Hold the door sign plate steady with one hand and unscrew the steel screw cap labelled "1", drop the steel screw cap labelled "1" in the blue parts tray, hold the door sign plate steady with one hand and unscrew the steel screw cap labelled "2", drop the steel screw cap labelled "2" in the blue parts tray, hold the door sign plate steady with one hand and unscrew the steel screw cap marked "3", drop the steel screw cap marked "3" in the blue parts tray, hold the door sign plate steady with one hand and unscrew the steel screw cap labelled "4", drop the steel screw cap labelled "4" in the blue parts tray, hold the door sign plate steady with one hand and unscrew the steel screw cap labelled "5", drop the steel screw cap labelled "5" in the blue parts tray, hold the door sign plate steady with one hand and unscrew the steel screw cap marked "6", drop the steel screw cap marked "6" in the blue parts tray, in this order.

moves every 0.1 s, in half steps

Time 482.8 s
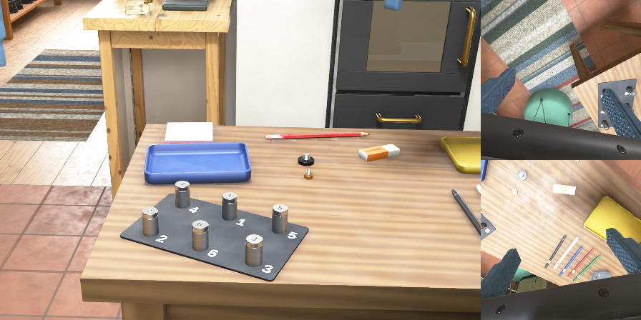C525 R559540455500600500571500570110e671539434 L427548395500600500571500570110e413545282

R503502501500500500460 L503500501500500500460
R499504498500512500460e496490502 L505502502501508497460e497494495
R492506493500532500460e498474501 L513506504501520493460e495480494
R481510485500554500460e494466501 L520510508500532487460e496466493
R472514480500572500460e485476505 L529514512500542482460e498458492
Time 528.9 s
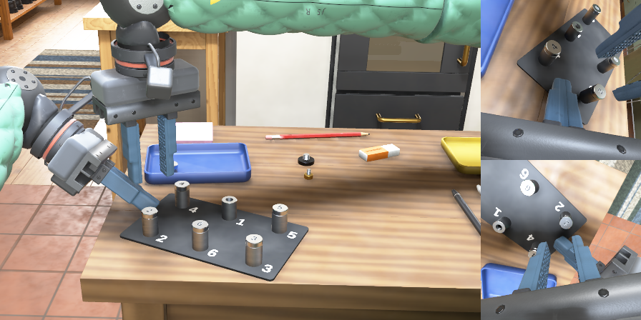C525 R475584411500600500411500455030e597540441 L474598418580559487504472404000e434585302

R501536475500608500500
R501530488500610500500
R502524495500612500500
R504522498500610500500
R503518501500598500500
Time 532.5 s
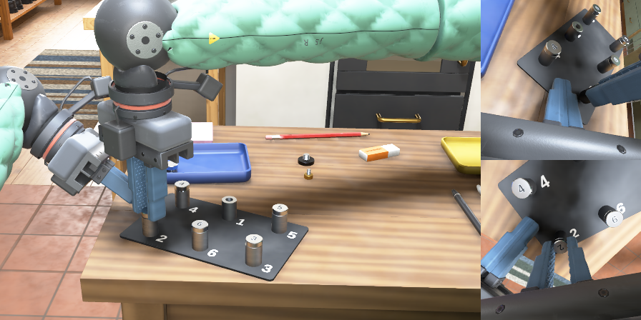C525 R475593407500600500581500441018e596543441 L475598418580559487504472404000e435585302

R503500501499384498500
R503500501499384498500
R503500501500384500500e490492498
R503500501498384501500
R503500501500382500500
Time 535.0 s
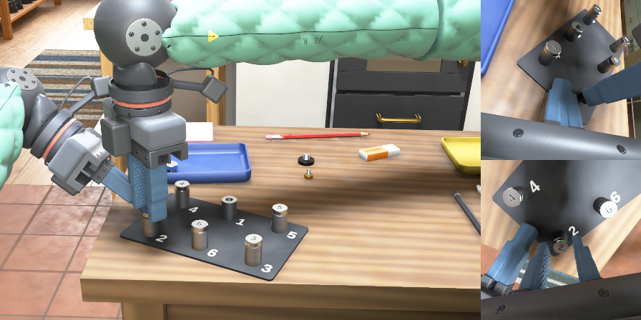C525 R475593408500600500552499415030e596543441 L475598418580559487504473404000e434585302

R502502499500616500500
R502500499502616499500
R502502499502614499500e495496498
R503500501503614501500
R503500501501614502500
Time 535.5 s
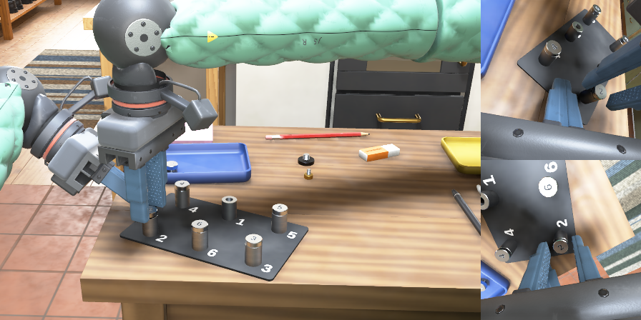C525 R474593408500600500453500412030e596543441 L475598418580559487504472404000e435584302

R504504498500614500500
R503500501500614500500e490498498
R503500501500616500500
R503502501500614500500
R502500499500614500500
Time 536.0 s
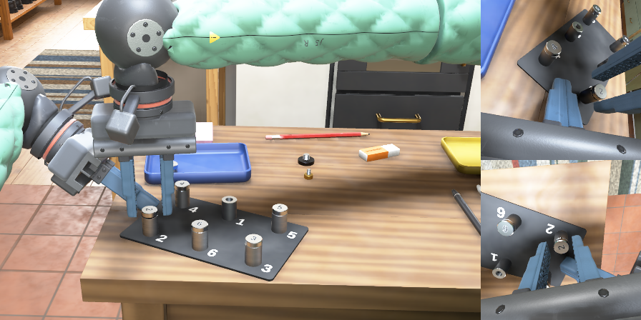C525 R475593408500600500400500495030e596545441 L475598418580559487504473404000e434585302

R502502499500614500500
R502502499502614499500e490498498
R503502501502606499500
R503500501500568500500
R503500501498526501500
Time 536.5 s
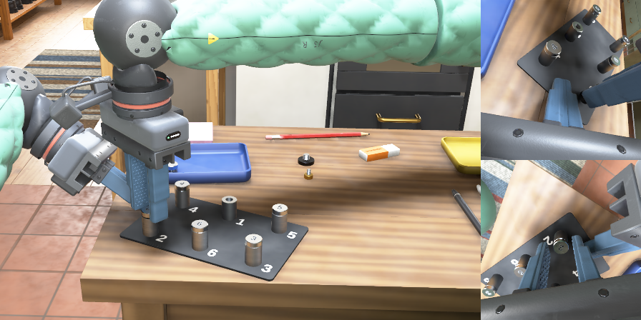C525 R475593408500600500435500576030e596545441 L475598418580559487504473404000e434585302

hold
R502502499500500500500
hold
hold
hold
R503502501500500500470
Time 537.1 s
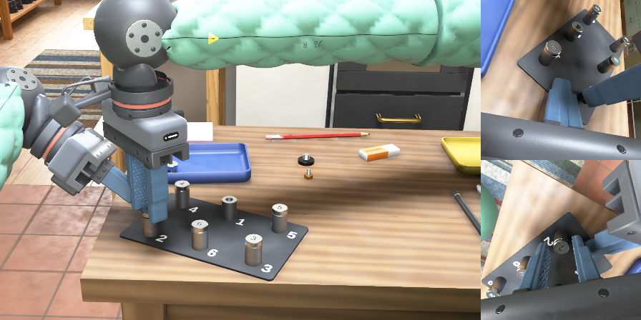C525 R474593408500600500436500577030e596545441 L475598418580559487504473404000e434585302

hold
hold
hold
R503502501500492500500
R503502501500454500500
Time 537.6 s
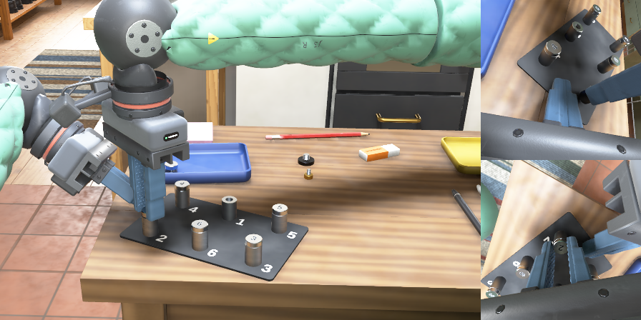C525 R475593408500600500436500577018e596545441 L475598418580559487504473404000e434585302

R503502501500412500500
R503502501500390500500e493490499
R503502501500384500500
R503502501498386501500
R503502501498384501500
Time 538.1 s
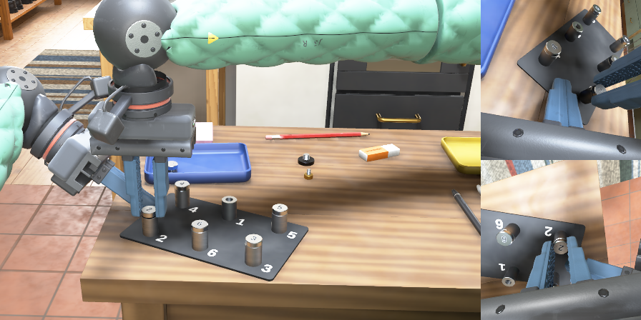C525 R475593408500600500400500494018e596544441 L475598418580559487504473404000e434585302

R503502501500384500500
R503502501500386500500e490492498
R503502501498386501500
R503502501498386501500
R503502501500386500500
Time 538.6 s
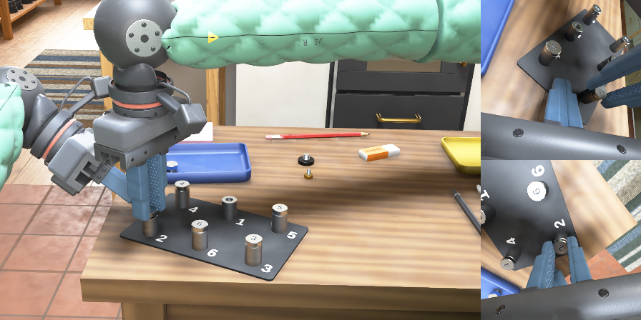C525 R475593408501600500456500410018e596544441 L475598418580559487504473404000e434585302

R503502501501386502500e497494499
R502502499498384501500
R503502501498384501500
R502502499498384501500
R502502499498386501500
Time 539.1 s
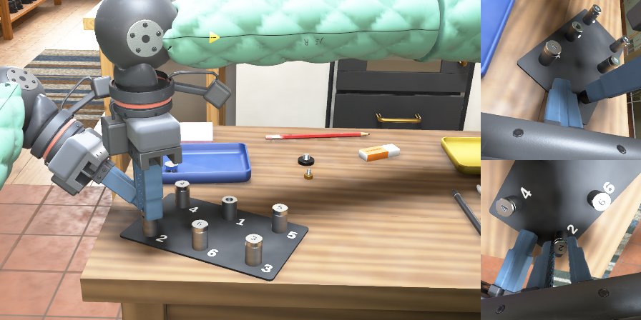C525 R475593408500600500554500416018e596544441 L475598418580559487504473404000e435584302

R502502499500384500500e493494499
R502502499500384500500
R502502499500384500500
R503502501497386499500
R503502501499384498500
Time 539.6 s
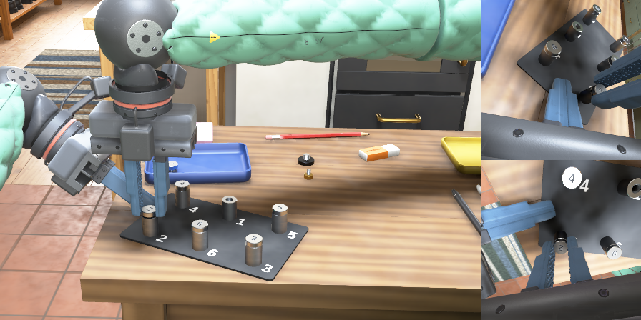C525 R475593408500600500600500504018e596543441 L475598418580559487504472404000e434585302

R503502501500382500500e490492498
R502502499500386500500
R502502499500384500500
R503502501500384500500
R503502501498392501515e495496498
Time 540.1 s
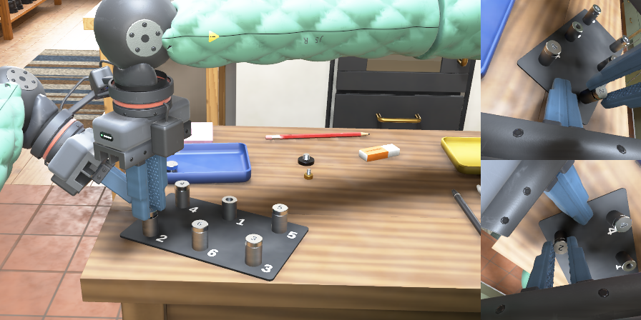C525 R475593408500600500546500589018e596543441 L475598418580559487504472404000e434585302

R503502501500430500512
R502502499500472500500
R504504498
R503498501500508500500
R503498501500546500500
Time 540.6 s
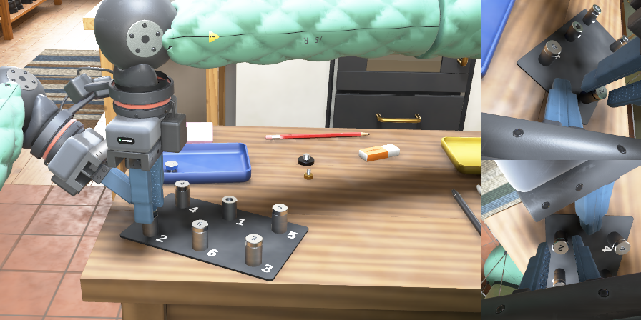C525 R475593408500600500517500599030e596542441 L475598418580558487504472404000e435584302

R502500499500588500500
R502502499500610500500
R503502501500618500500e490498498
R503500501500616500500
R503500501503614501500
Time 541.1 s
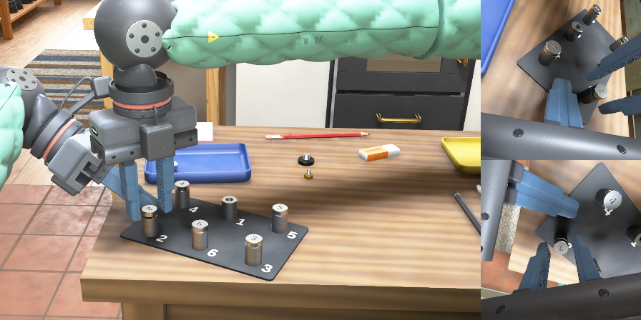C525 R475593408501600500589500545030e596542441 L475598418580558487504472404000e434585302

R502498499503616501500
R502502499500616500500
R503502501500616500500e495498498
R503502501500614500500 Le499500498
R502500499501614502500e493494499
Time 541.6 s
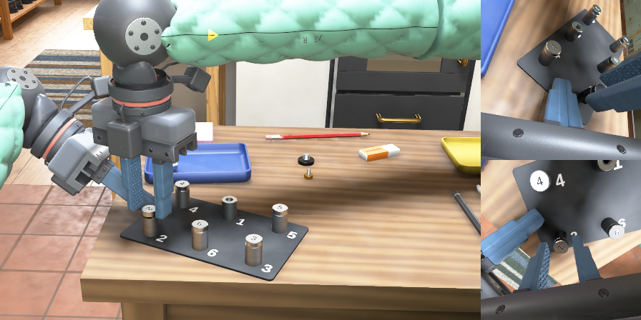C525 R474592408500600500583500445030e596543441 L475598418580559487504472404000e435584302

R504506498500616500500
R501494502501616502500
R503502501500616500500
R503504501500616500500
R502502499500614500500
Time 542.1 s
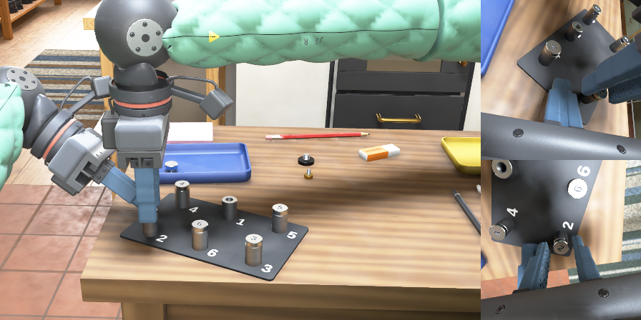C525 R475593408500600500495500400030e596544441 L475598418580559487504472404000e434585302

R502500499502616499500
R503500501502614499500e495496498
R503500501500614500500
R503500501501614502500
R504506498500614500500
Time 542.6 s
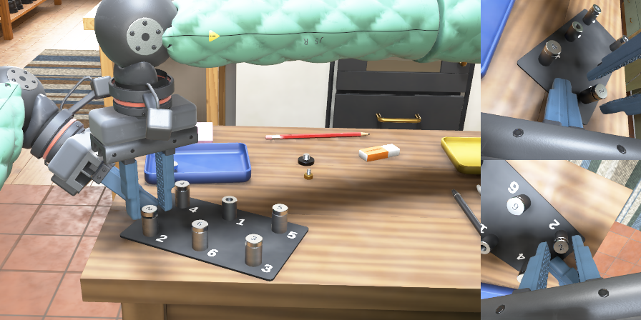C525 R475593408500600500416500445030e596544441 L475598418580559487504473404000e435584302

R502500499500616500500e493496499
R503502501500614500500
R503500501502618499500
R503500501500614500500
R502502499500606500500
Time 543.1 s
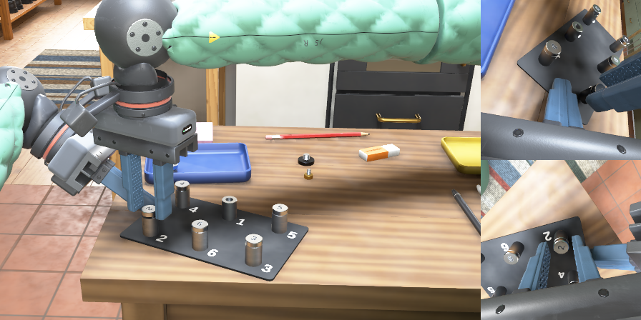C525 R475593408500600500416500555030e596545441 L475598418580558487504472404000e434585302

R503502501500568500500
hold
R503500501500504500500
hold
R502502499500500500470
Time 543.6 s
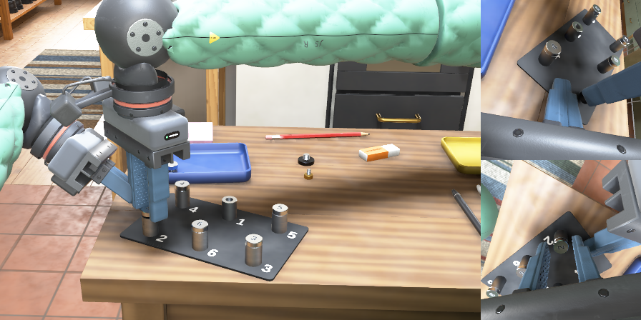C525 R475593408500600500436500577030e596545441 L475598418580559487504472404000e434585302

hold
hold
hold
R503500501500492500500
R503500501500454500500
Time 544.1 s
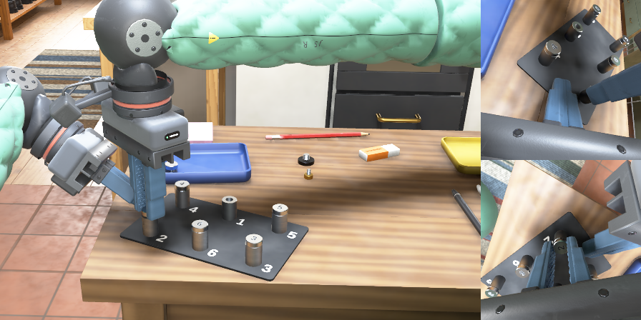C525 R475593408500600500432500574017e596545441 L475598418580558487504472404000e434585302

R503500501500412500500e493492499
R503500501500390500500
R503500501500384500500
R503500501498386501500
R503500501498382501500e493490499
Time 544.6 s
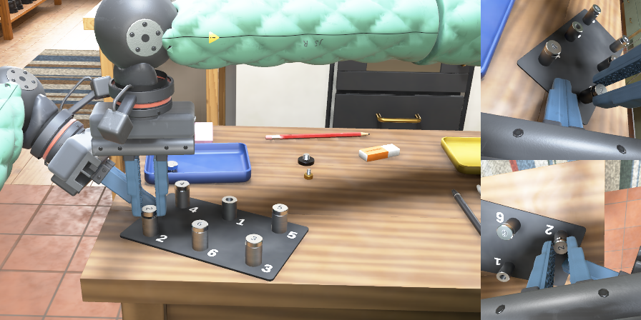C525 R475593408500600500400500493017e596545441 L475598418580558487504472404000e434585302

R503500501500386500500 Le499502498
R502500499500384500500
R502500499500382500500
R502500499500384500500
R502500499498386501500
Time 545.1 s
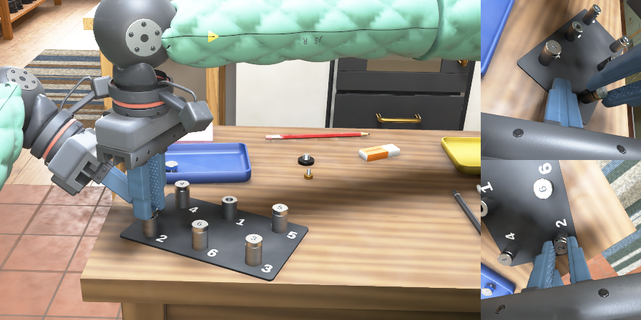C525 R475593408501600500464500407017e596543441 L475598418580559487504472404000e434585302

R502500499498384501500
R503500501498384501500
R503500501498382501500
R503500501498382501500e497494499
R503500501498384501500 Le499500498
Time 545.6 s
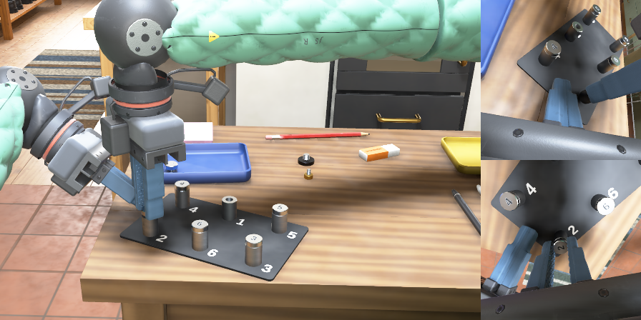C525 R475593408500600500563500422018e596543441 L475598418580559487504472404000e435584302

R503500501500384500500e493494499
R502500499500384500500
R502500499500384500500
R503500501500386500500
R503500501500384500500e490494498
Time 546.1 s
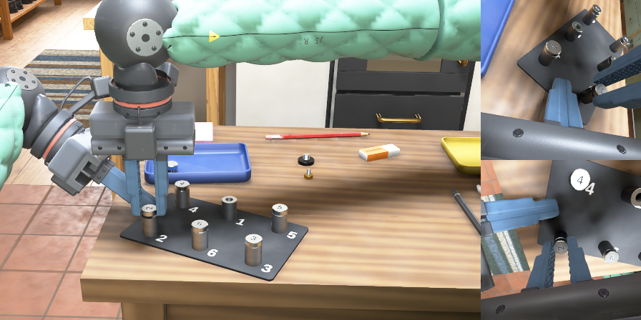C525 R475593408500600500599500516018e596543441 L475598418580559487504472404000e434585302

R503500501500384500500
R503500501500384500500
R503500501500386500500e495494498
R503500501500384500500
R502500499500394500515
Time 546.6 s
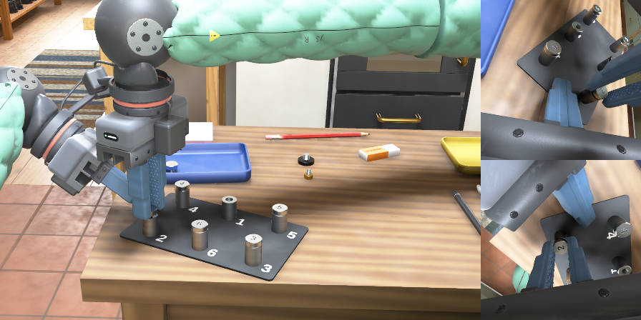C525 R475593408500600500537500593018e596542441 L475598418580559487504473404000e435584302

R504500498500430500512
R504500498500472500500
hold
R503502501499508498500
R503502501500546500500
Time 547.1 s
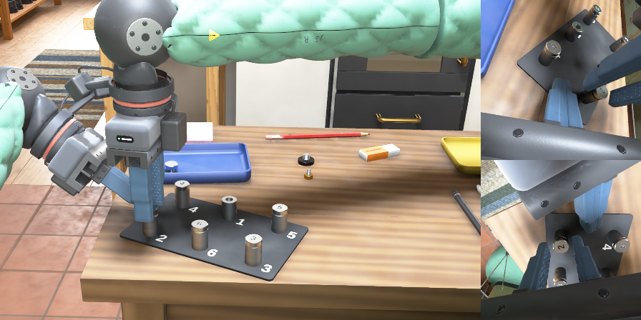C525 R475593408500600500519500598030e596542441 L475598418580559487504473404000e435584302

R503502501500588500500
R503500501500610500500e493496499 Le497502499
R500500500500616500500
R502500499501614502500
R502502499500614500500
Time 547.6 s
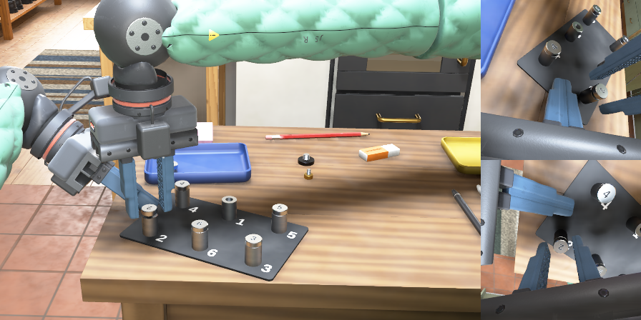C525 R475593408500600500590500544030e596542441 L475598418580558487504473404000e434584302

R503502501500614500500
R503502501500616500500e490496498
R503500501500614500500
R502500499500614500500
R502500499501616502500
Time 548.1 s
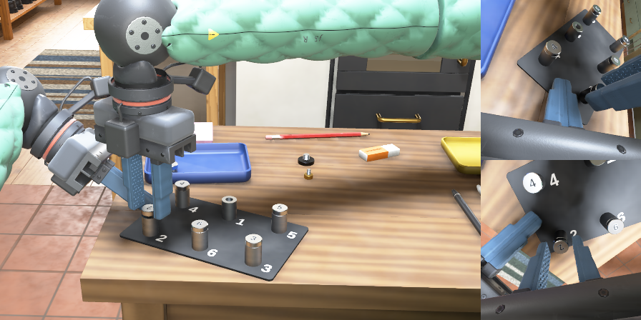C525 R475593408500600499584499445030e596543441 L475598418580558487504473404000e434585302

R504504498502616499500
R503502501502614499500
R503500501500616500500
R503502501501614502500e497498499
R503502501500616500500
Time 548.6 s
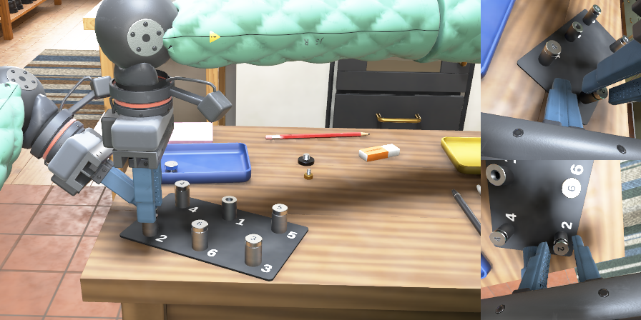C525 R475593408500600500495500400030e596544441 L475598418580559487504473404000e434585302

R502500499500618500500
R502504499500618500500
R502500499502614499500e490498498
R503502501502612499500
R503500501500614500500
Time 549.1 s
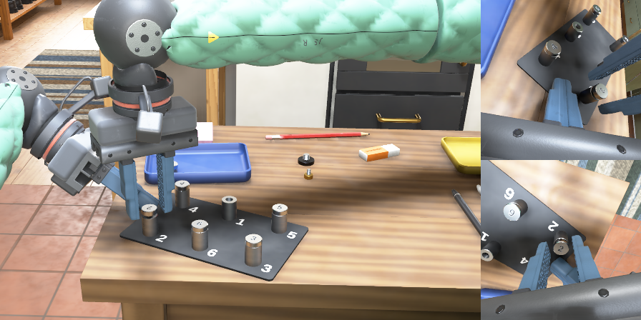C525 R475593408501600500407501464030e596544441 L475598418580559487504473404000e434584302

R503500501500616500500
R503502501500616500500e490498498
R502502499500614500500
R502500499500616500500
R503498501502610499500
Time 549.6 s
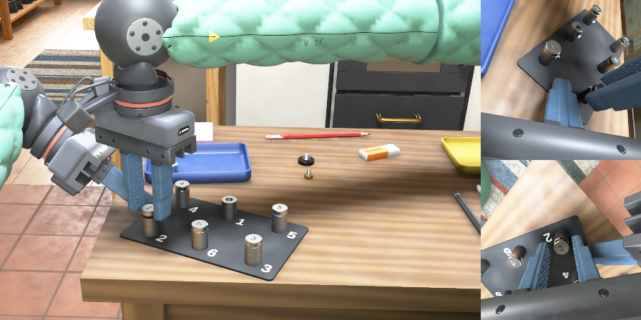C525 R475593408500600500422501563030e596545441 L475598418580559487504473404000e434585302

R503502501502568499500
hold
R502502499500504500500
hold
hold
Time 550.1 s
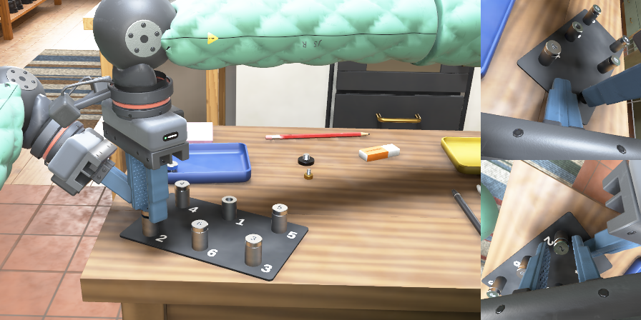C525 R475593408501600500437500577030e596545441 L475598418580559487504473404000e434585302

R503500501500498500471
hold
hold
hold
R502502499499494503500
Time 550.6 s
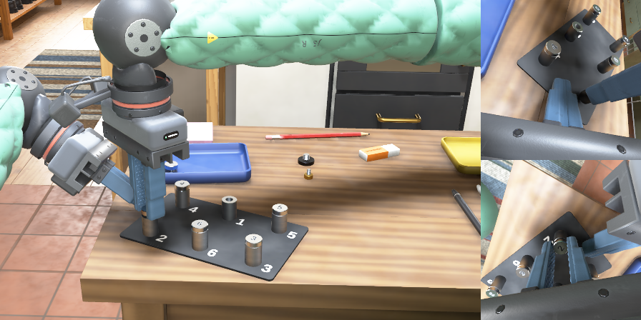C525 R475593408501600500436501577018e596545441 L475598418580559487504473404000e434585302

R502500499499454503500
R502500499500412500500
R502500499500390500500
R502500499500384500500
R502500499498384501500e493492499
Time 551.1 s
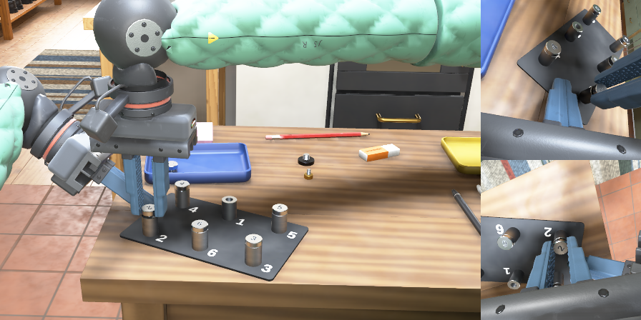C525 R475593408501600500400501504018e596545441 L475598418580559487504472404000e434585302

R503500501498386501500 Le500502500
R504500500500384500500
R504500500500384500500
R502500499500384500500
R502500499498382501500
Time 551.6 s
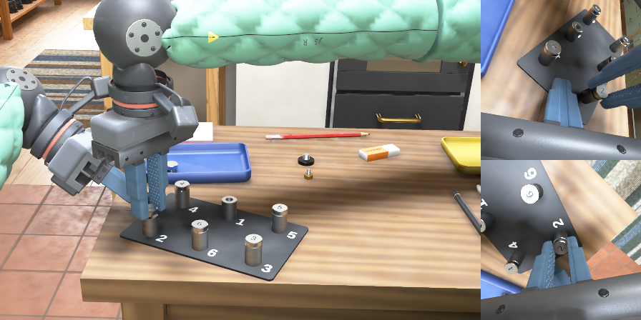C525 R475593408500600500446501416018e596544441 L475598418580559487504473404000e434585302

R502500499498384501500
R504500500498386501500
R504500500498384501500
R504500500500382500500
R503500501499384498500e490492498
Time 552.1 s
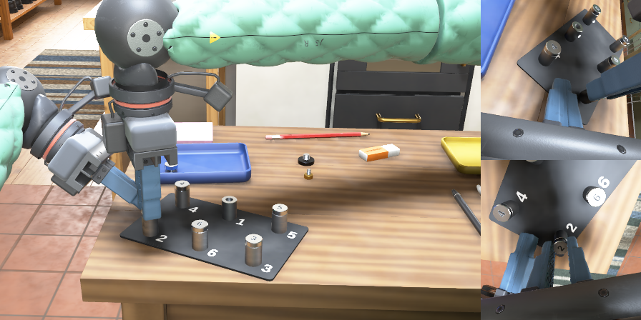C525 R475593408500600500546501411018e596545441 L475598418580559487504473404000e434585302

R503500501499384498500
R503500501500386500500
R503500501498386501500
R503500501497384499500
R503500501500384500500e493494499
